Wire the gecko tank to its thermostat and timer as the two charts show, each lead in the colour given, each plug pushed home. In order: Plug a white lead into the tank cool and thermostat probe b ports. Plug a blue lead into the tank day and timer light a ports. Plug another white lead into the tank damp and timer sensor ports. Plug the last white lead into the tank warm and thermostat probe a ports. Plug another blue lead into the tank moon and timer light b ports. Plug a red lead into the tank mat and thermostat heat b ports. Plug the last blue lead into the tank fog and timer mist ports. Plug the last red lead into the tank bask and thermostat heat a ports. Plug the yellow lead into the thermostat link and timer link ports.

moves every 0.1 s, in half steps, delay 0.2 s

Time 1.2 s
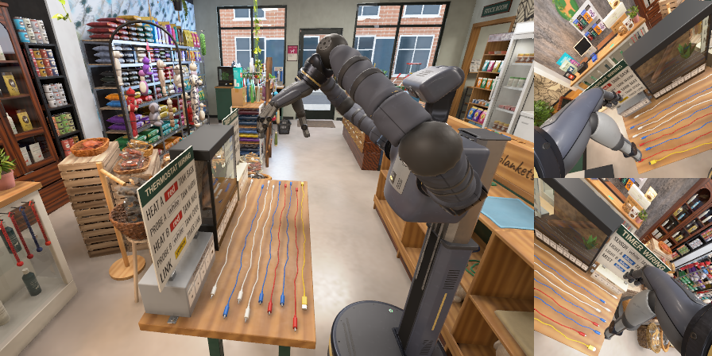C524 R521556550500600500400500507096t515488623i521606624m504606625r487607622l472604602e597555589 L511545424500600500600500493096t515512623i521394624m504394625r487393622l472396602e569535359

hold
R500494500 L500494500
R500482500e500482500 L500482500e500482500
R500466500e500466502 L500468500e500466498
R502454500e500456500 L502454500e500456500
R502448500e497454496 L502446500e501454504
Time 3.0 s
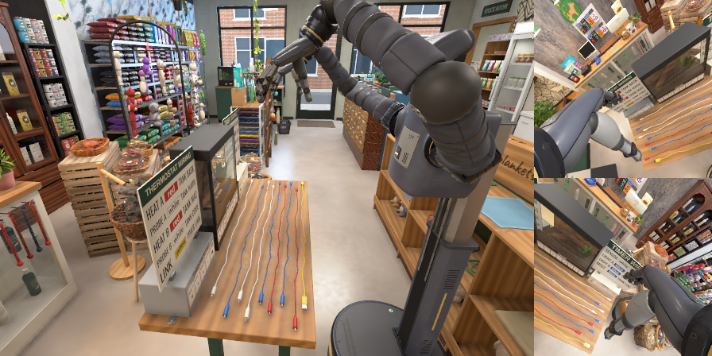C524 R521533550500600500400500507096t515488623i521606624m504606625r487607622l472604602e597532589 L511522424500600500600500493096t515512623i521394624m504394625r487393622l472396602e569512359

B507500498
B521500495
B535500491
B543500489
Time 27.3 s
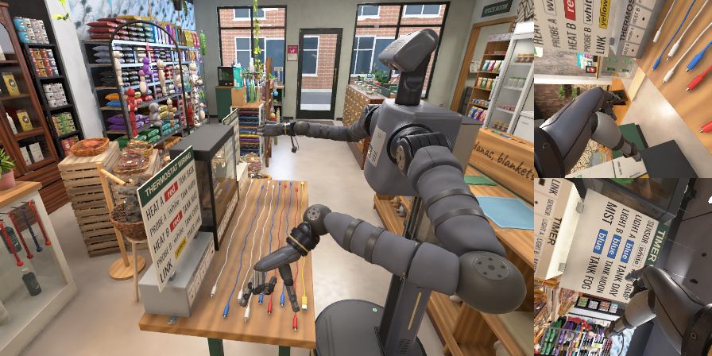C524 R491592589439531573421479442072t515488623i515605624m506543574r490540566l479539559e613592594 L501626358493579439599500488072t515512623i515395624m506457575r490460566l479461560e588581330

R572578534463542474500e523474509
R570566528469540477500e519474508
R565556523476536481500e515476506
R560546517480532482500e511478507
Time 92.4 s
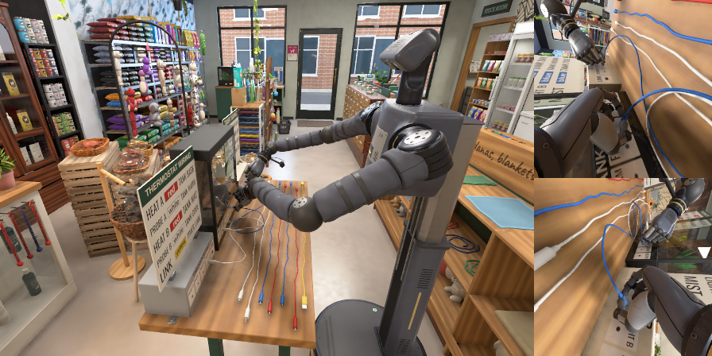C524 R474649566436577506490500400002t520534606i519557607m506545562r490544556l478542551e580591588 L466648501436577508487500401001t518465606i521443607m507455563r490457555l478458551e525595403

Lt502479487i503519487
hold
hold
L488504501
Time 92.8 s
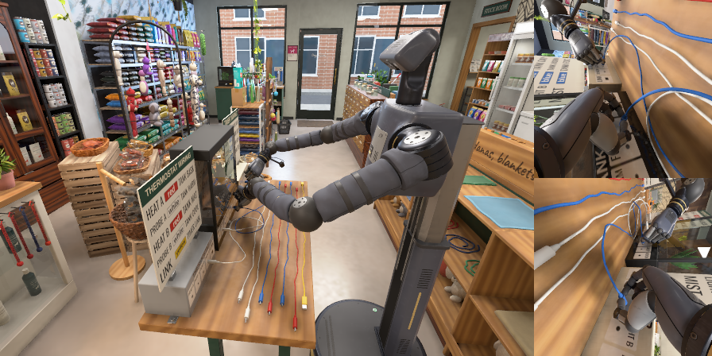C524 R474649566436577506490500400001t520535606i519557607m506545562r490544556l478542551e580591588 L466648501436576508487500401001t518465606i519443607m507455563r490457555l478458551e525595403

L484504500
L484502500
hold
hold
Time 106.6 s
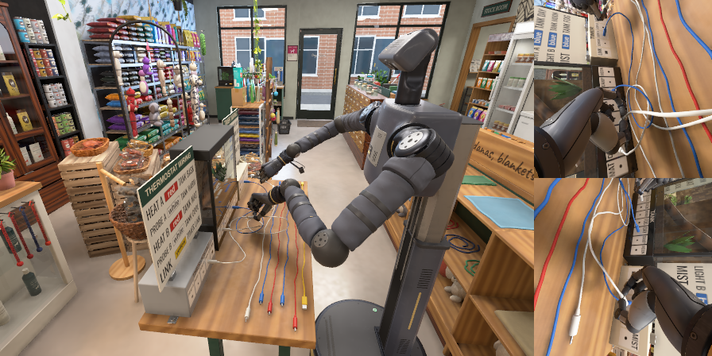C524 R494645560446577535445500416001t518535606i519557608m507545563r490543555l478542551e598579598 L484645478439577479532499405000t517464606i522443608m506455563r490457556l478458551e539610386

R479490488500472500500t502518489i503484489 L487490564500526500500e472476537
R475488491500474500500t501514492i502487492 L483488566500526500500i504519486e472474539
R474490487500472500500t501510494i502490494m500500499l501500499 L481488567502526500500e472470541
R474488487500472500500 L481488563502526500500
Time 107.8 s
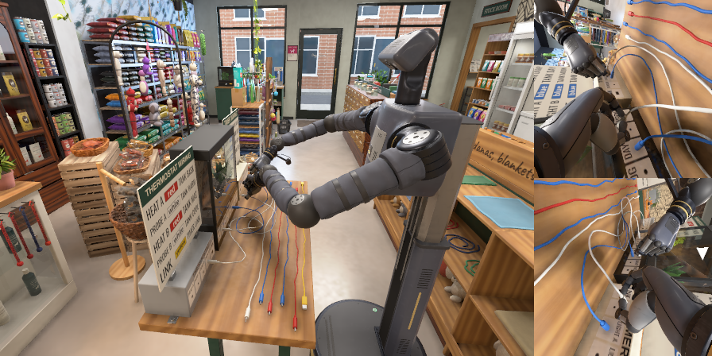C524 R481639554436576507488500401001t518535606i521557608m507545562r490543555l478542551e585578595 L476640510436577507489500401001t516465607i518443609m506455563r490457555l478458551e525595408

Lt501490495l501500500
hold
hold
hold
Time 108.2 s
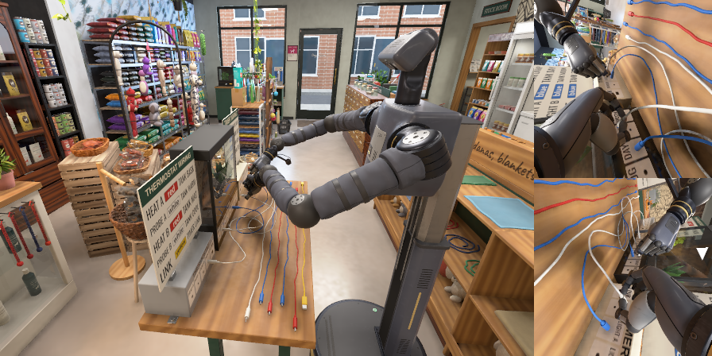C524 R481640554436576507488500401001t518535606i521557608m507545562r490543555l478542551e585578595 L476640510436577507489500401001t516465606i520443609m506455562r490457555l478458550e525595408

R498506500502502500500 L498508500496498498500
R494514499504502500500 L494516501489498495500
R492524499506504497500 L492522503485496494500
R488528499506504497500 L488526501485494492500
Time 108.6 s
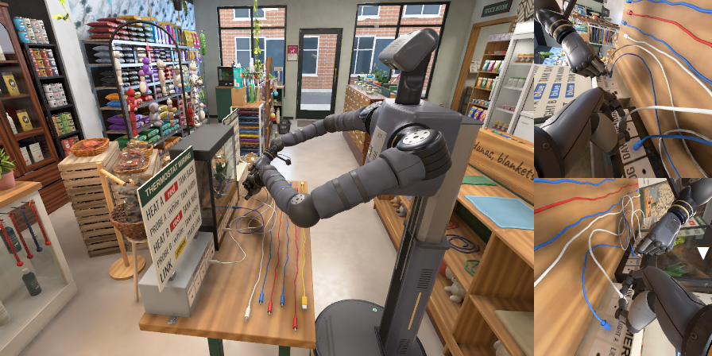C524 R481641554436576509487501401001t518535606i521557608m507545562r490543555l478542551e584578595 L476642510438578503490496401001t516465606i520443609m506455562r490457555l478458550e525595410

R486528500504504500500t502509496m500500501 L486526502487494493500
R486524502504504500500 L486522502489496495500
R488516499e485500494 L488516501492498497500
R490508501 L490510501496498498500
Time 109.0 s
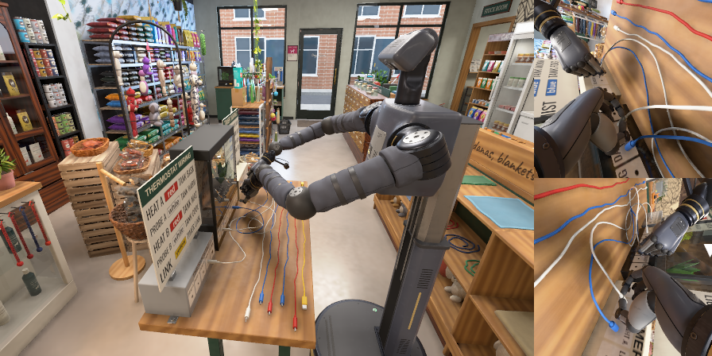C524 R478647554437577513485504401001t518535606i521557608m507545562r490543555l478542551e581580593 L473647510441581494493487401001t516465606i520443609m506455562r490457555l478458550e525593415

R494504501
hold
hold
hold
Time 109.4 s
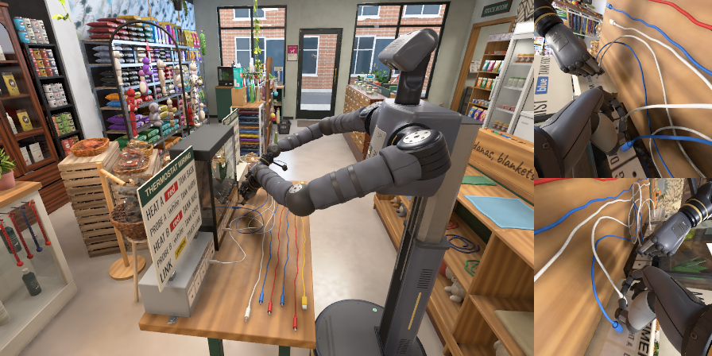C524 R476648554437577514484505401001t518535606i521557608m507545563r490543555l478542551e579581592 L472649510442581491494485401001t516465606i520443609m506455562r490457555l478458550e525593419

R498498500502500502500 L498498500500494500500
R496498500 L496498500500490502500
R494500499500500502500 L494498501
R492500501t503510495 L492500501
R494500501 L492500501
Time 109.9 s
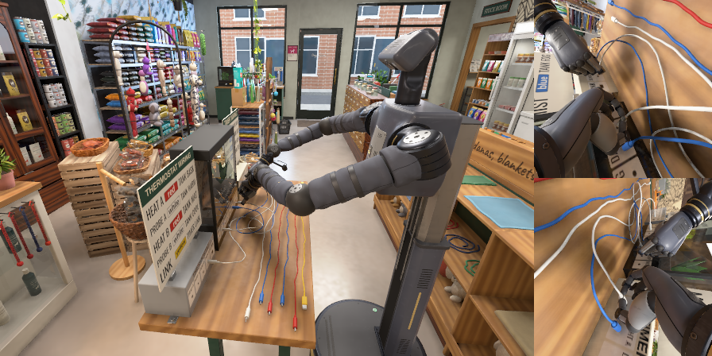C524 R476648554437576515484506401001t518535606i521557608m507545563r490543555l478542551e579581592 L471648510442581489498485401001t516465606i520443609m506455562r490457555l478458550e525593419

hold
hold
hold
hold
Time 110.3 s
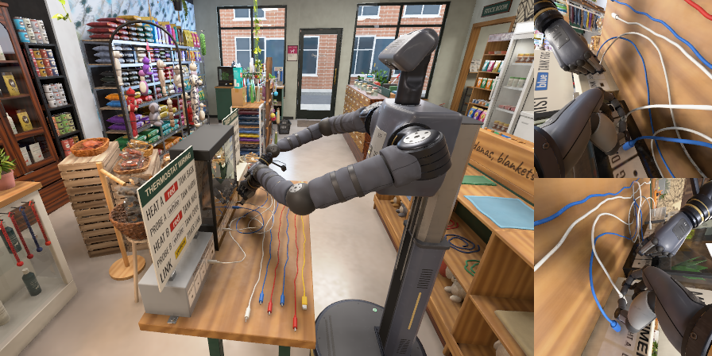C524 R475648554436576515484506401001t519535606i521557608m507545563r490543555l478542551e578581591 L470648511442581488499485401001t516465606i520443609m506455562r490457555l478458550e525593420

hold
R492500501 L494500499500500504500
R486500502 L488500499501500510500
R486500502t502512494i500488493 L486502498500502514500t502488494i501512492m500500501r500500501l500500501
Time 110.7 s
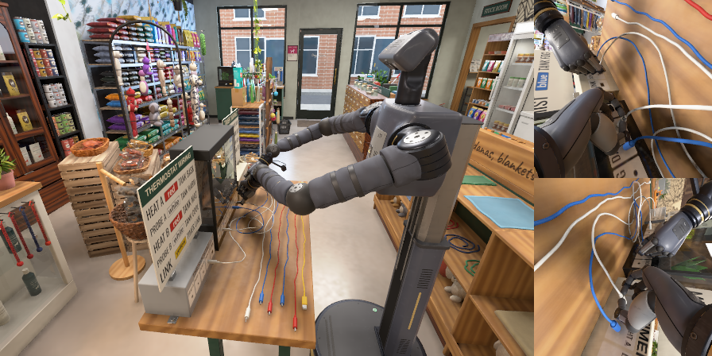C524 R474648554436576515484506401001t519535606i521557608m507545563r490543555l478542551e577581591 L470648511441580488499485401001t516465606i520443609m506455562r490457555l478458550e525593420

R486500502t501514493i500487492 L488502497500502514500t502486492i501514490
Rt501516491i501485490 Lt502484490i502516489
Rt502518489i503483489 L492502497500500504500t503482489i503518487
Rt502520487i504482488 Lt503480487i503519485
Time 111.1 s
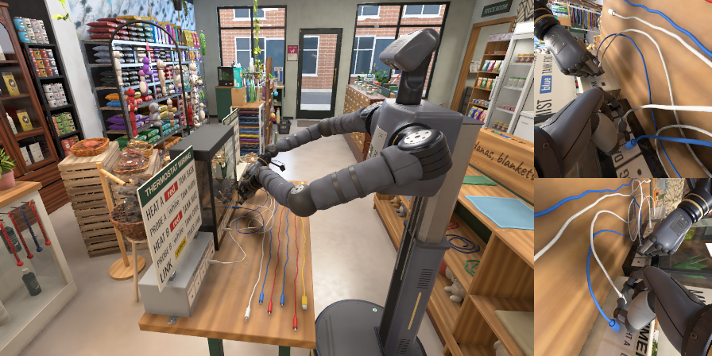C524 R473648554436576514484505401001t520535607i519557608m507545563r490543555l478542551e576582590 L469648511435575489499485401001t516465606i520443608m506455563r490457556l478458551e526594420

Rt502522485i504481486 Lt503479486i503520484
Rt501517490i503485491 Lt502483490i502516489
R498500500t500506497i501494497 L496500498t501494497i501506497
R500500500t500499500i500501500 L500500500500500500500t500501500i500499500
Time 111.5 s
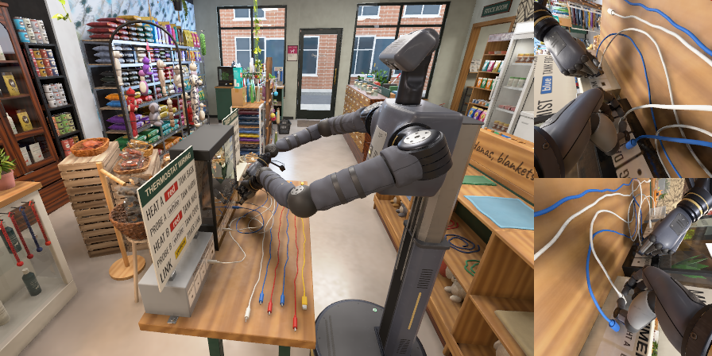C524 R473648554436576514484506401001t520535607i519557608m507545563r490543555l478542551e576582590 L468648511434574490499485401001t516465606i519443608m506455563r490457556l478458551e526595419

R500500500t500497500i499502500 Lt500503500i499498500
R500500500t500496501i499504500 Lt500504501i499496500
Rt500496500 Lt500504502
Rt499499500i499503500m500499503r500499502l500499501 L502500500t500502500i499496500m500501502r500501501l500501501
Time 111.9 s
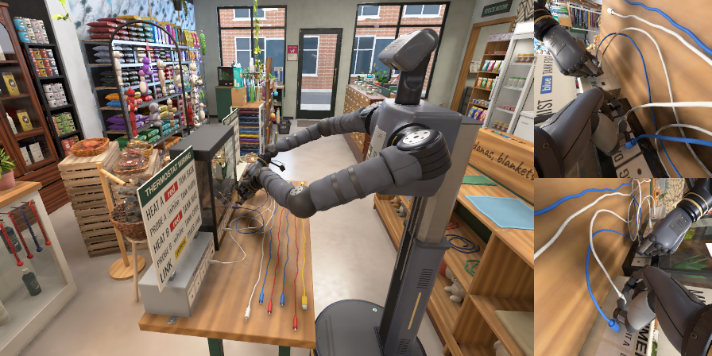C524 R473648554436576515484506401003t520533607i518558608m507545563r490543555l478542551e577582591 L468648511434574490499485401003t516466606i519441608m506455563r490457556l478458551e526595419

Ri500502500m500499507r500498506l501497503 L502500500500502500500t501500499m500501505r500500503l501502504
R502500500500498500500t498501500m500498507r500499504l500499504 L502502500500504500500i499499499m500500506r500501504
R504502500500496500500m500499507r500497504l500499503 L500502498500508502500t501500500m500500506r500503505l501502505
R504504502500494502500m500500505r500499505l500499506 L500502498500512502500m500500506r500502506l500500503
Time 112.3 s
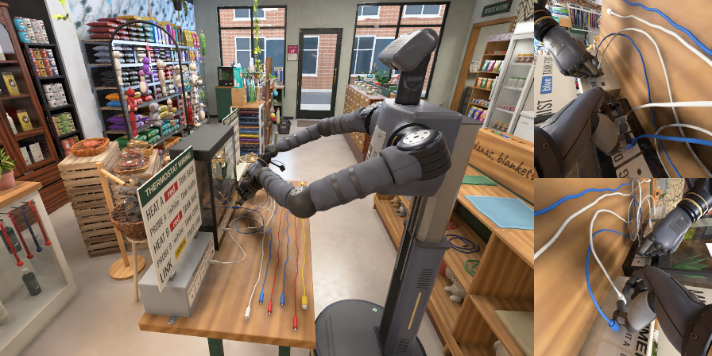C524 R473648554436576515484506401006t519532607i518562608m507544567r490541559l479540553e577582591 L468648511434574490498485401007t516468606i518437608m506456566r490457558l478459553e526595419

R502504502500494502500 L500502498500512500500m500501505r500500503l500500503
R502502502 L500502498500510500500r500499503l500500502
R502502500500498500500r500500502 Lr500500502
Rm500500501 Lm500500501
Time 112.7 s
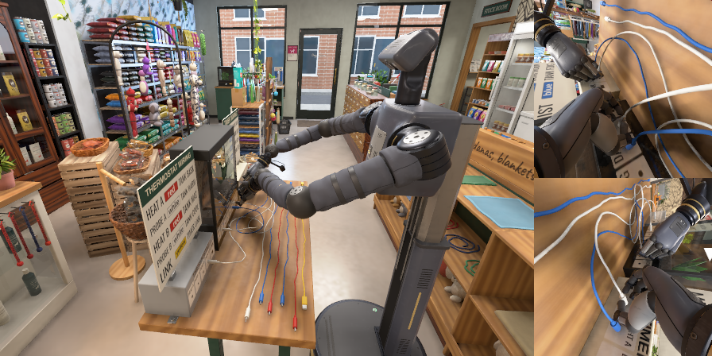C524 R474649555435575512488505401006t518532607i518562608m507543573r490540565l479539559e577583590 L468649511432574496489485402006t517469606i518437608m506456573r490459564l478460558e525594417

Ll501500501
Lr500501501
Rt499504500i500496500 Lt500496500i500504500l501501501
Rt499505500i500495500 Lt501495500i501505500
hold
Rt500500499i500499500 Li500505500
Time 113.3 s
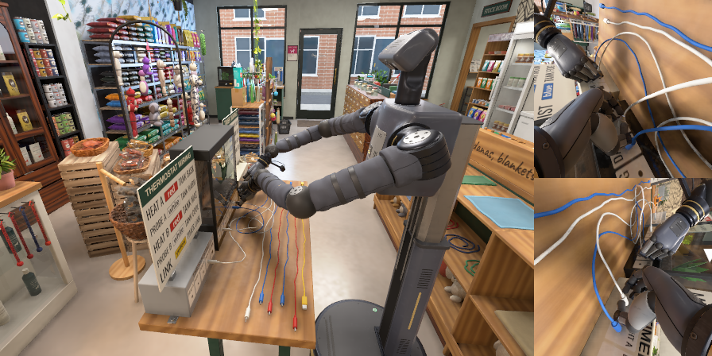C524 R474649554435575512488505401003t518534607i518560608m507543574r490540566l479539559e577583590 L468649511432574496489485402004t517467607i518439608m506457574r490460566l479461559e525594417

Rt501506496i501493496m500500499r500500499l500500499 Lt500499498i500504498r500500499
Rt502514491i503485491m500500497r500500497l501500497 Lt501490493i502511493m500500497r500500497l500499498
Rt503520487i504481486 Lt502482488i504517488l500500497
Rm500500497r500500497 Lt503480487i504518487m500500497r500500497l501500497
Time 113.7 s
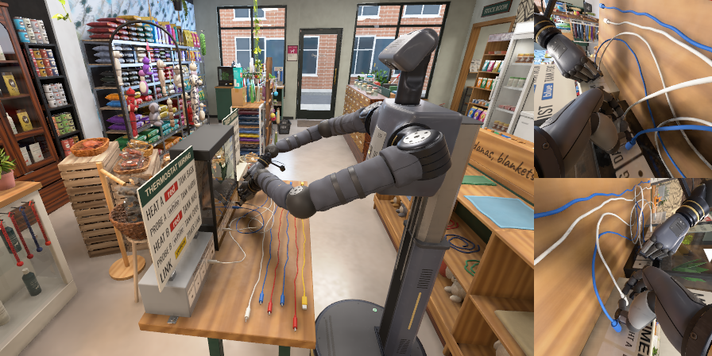C524 R474649554435575512488505401001t517535606i518558608m507543574r490540566l479539559e577583590 L468649511432574496489485402001t518465607i518442608m506457574r490460566l479461560e525594417

Rt502517490i503483489m500500497r500500497l501501497 Lt503479487i504520486m500500497r500500497l501500497
Rt501513493i502487492m500500497 Lm500500497r500500497
Rt501509495i502490495m500500497r500500497 Li504520486m500500497r500500497l500500498
R498498500m500500497r499500497l500500498 L498500500m500500497r500500497l500500498
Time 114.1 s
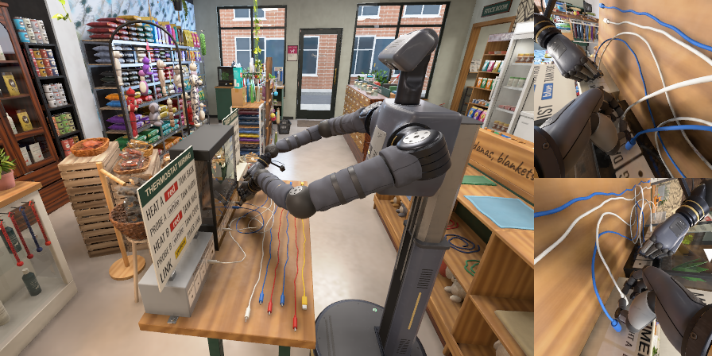C524 R474649555435575512488505401000t518536606i519558608m507543570r491540562l479539556e577583590 L468649511432574496489485402000t518465606i519442608m507456570r490460562l479461556e525594417

R494498503m500500497l500500498 L496500500
R492500501 L492500499m500500497r500499498l500499498
R490500501t500510494i499489493m500500497r500501498l500501499 L488502497
R488500501t501512493i500487492m500501498l500501499 L486502498
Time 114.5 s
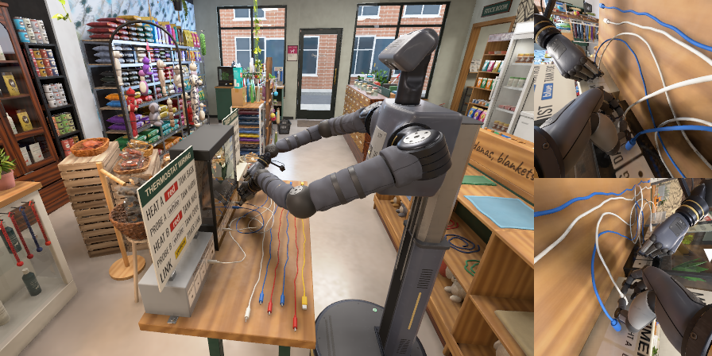C524 R474649555435575512489505401000t519536606i521557608m507544566r490540558l479540553e577583590 L468649511433574496489485402000t518465606i519442608m507456566r491460559l479461553e525594417

Rt501515492i501485491m500501498 Lm500499498r499499498l500499499
Rt502517490i504484489m500501499r500502499l500501499
Rt502519489i504482488
Rt502521487i504480486 Lm500499499r500498499l500499499
